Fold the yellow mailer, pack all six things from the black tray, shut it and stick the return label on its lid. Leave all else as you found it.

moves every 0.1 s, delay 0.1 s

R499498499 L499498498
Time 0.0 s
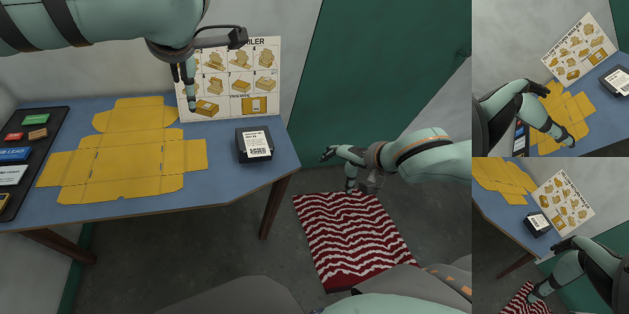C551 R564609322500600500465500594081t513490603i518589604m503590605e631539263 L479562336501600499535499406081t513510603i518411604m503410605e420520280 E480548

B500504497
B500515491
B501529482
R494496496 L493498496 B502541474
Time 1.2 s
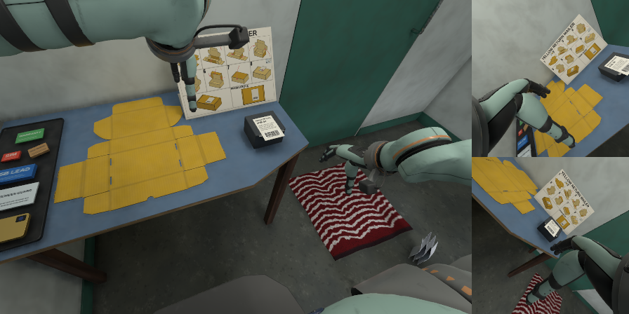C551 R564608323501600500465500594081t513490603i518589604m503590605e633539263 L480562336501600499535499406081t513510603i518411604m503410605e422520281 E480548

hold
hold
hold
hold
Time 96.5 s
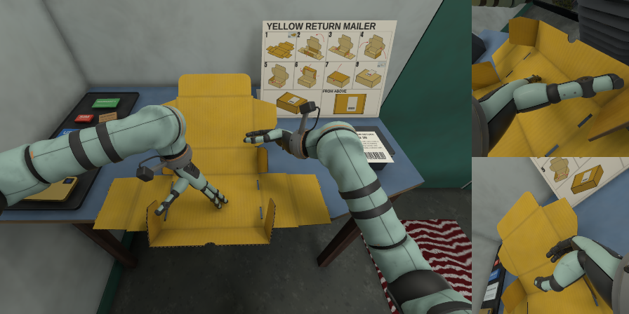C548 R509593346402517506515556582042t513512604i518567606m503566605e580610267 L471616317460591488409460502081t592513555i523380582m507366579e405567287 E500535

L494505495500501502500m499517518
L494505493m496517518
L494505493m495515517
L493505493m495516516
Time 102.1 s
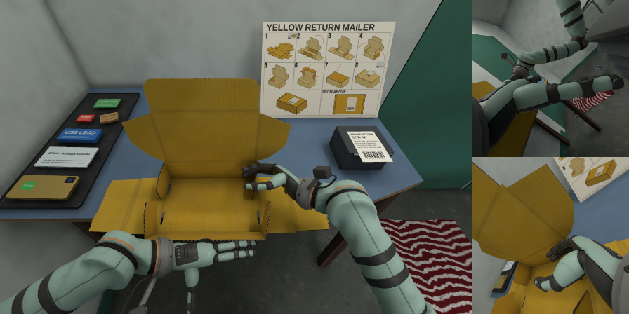C547 R508598321401509495498533594042t513512604i518567606m503568606e584622244 L492621285538592510411539478081t592513555i523380582m505371586e393606244 E500535

L496488518496501513500m496498496e503481540
L497491516497501511500m495497495e503483532
L499495509499501506500m494498496
Lm493499498
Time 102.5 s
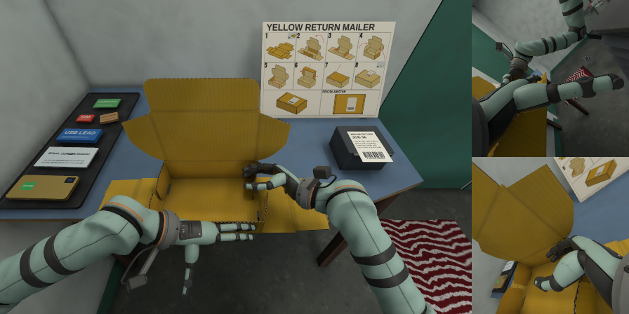C547 R508598321401509495498533594042t513512604i518567606m503567605e584622244 L490618291524597506405524479081t592513555i523380582m504370584e394600257 E500535

L500499501m493499500
Lm494503505
Lm496505507
Lm498505506
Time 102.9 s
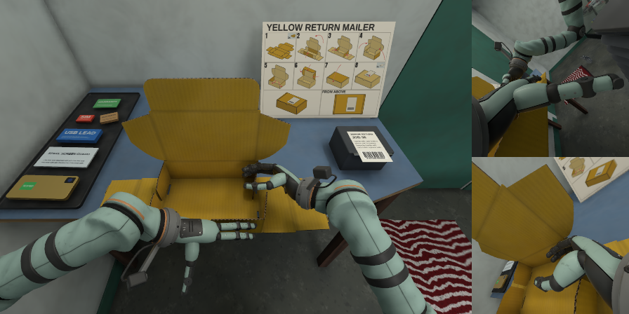C547 R508598321401509495498533594042t513512604i518567606m503567605e584622244 L490618291524597506405524480081t592513555i523380582m502371586e394599257 E500535

R502507502498499501500t500497501i500503500m494510499 L500500501499499500500m499504504
R502508500503497503500t500494501i500505500m494513499 Lm500497497
R503510498509496506500m494514498 Lm500493492
R503511497513496506500t500497500m493513498e496506483
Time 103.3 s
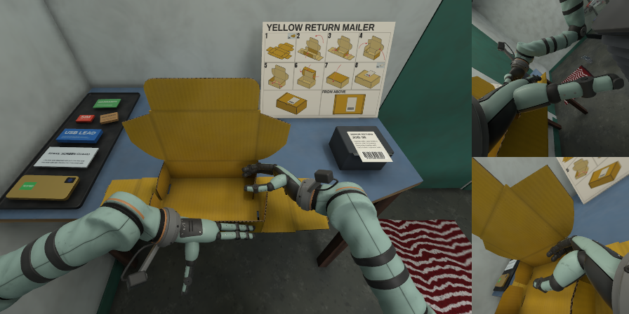C547 R508599320401506492494523597051t513508605i518571606m503572605e584622241 L490618291523597505405524479081t592513555i523380582m505373589e394599257 E500535

R503511497514496506500e494506485 Lm498494491
R502511498514497505500e492505487 Lm497494491
R501510498513500504500m494505499 Lm495495492
R499509499511503504500m494503500 Lm494499497
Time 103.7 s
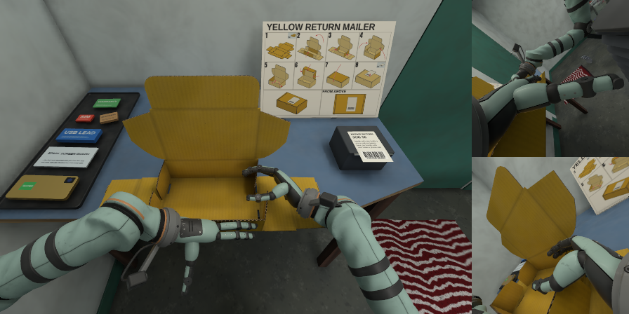C547 R508602318401503490490497599056t513507605i518572606m502580604e581625234 L490618291523597505405524479081t592513555i523380582m504367580e394599257 E500535

R496508499508506504500t500507500i500496500m499498501 Lm494503503
R494509499504507503500t499516498i499490499m501492501 Lm496507509
R493509499500507502500t498524495i499484498m502488500e489504489 L500499499m500509512
R495507499t496514497i500490499m500487500 Lm503504506
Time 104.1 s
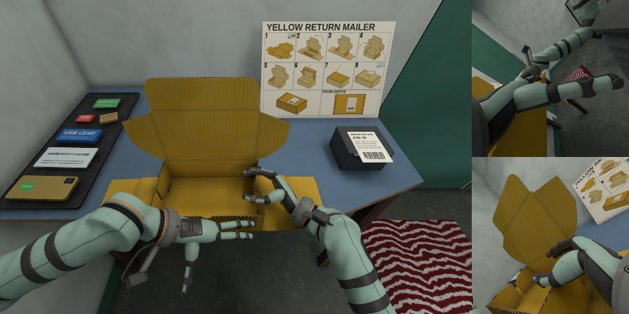C548 R506603318400501500500487599033t519523603i517562605m505575605e574627229 L490618291524597505405524479081t592513555i523380582m499373587e394599257 E500535

Rt495499500i500499500m499491500 Lm504499500
Rt494490502i500507501m498496500 Lm503497497
Rt494487502i500508501m498500500 Lm502498497
Rt494487501i500507500
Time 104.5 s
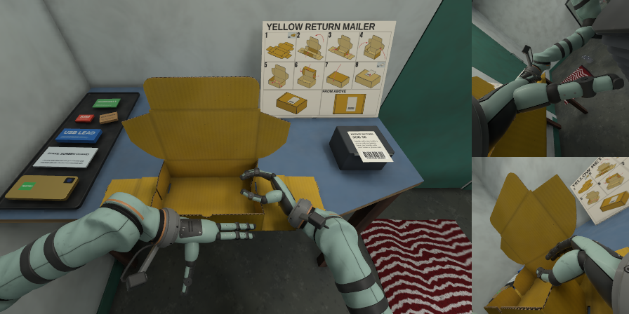C548 R506603318400501501501488599031t519523603i517564605m506569605e574627228 L490618291524597505405524479081t592513555i523380582m503372588e394599256 E500535

Rt494489501i500505500m498501500 Lm500498497
Rt494490501i500504500
Rt493491500m498501500
R500505499500501502500t493492500i500502500 L499499499t495502508i498505506m500506505
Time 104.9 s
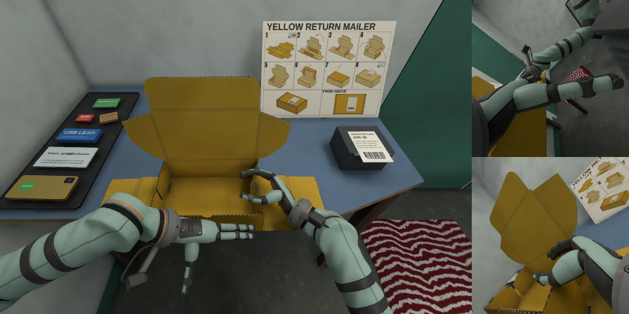C548 R506603318400501501501488599041t520516605i517569605m506571605e574627229 L490618291524597505405524479081t592513555i523380582m503373588e394599257 E500535

R500506499t493492500 L485501494500501499500t474505529i495526521m500537517
R500507499e504499498 L467503488501502498500t448503541i495530521
R499508498i500501500e508498500 L457504487501500496500t431495537
Re506499500 L455506488501497495500t448492521
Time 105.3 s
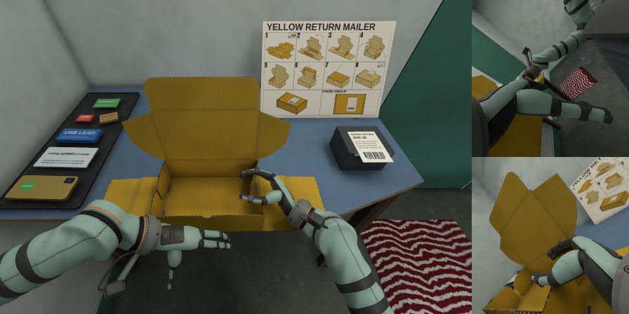C547 R506604318400501502502488599044t521514605i517570605m506571605e577627229 L478619287527596506406528480081t544518596i518409604m503408605e383594244 E500535

L454507490502495494500e472481443
R501507499 L454507491502493492500t488496502e479481440
L454508492503493492500t494499500e487483442
L454508492503493492500e496490443
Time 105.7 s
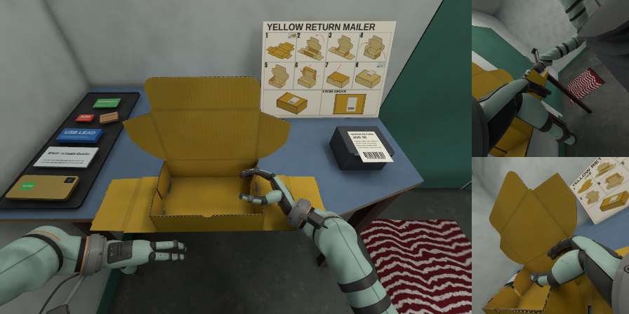C547 R506604318400501502501488599045t522513605i517571605m506572605e578626230 L458622283537592513412539473081t514510603i518414605m503410605e374586219 E500535

Ri500501500 L455508492502493492500e504498447
L457508492502493493500
L462507496503493493500
L466506499504492492500
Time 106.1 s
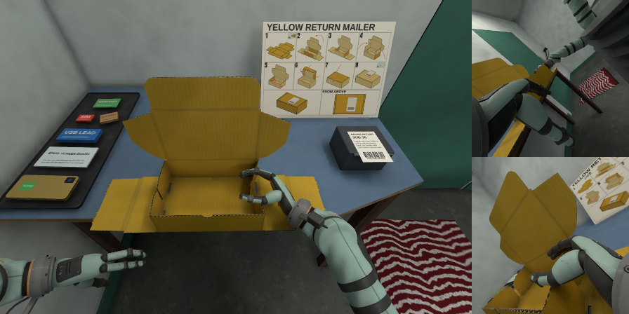C547 R506604318400501502501488599045t522513605i517571605m506572605e578626230 L439625280546586521421551466081t513510603i518414605m503410605e377587198 E500535

L468505504505491490500
L468505508507490489500
L471505511507489489500
L474505513508489489500
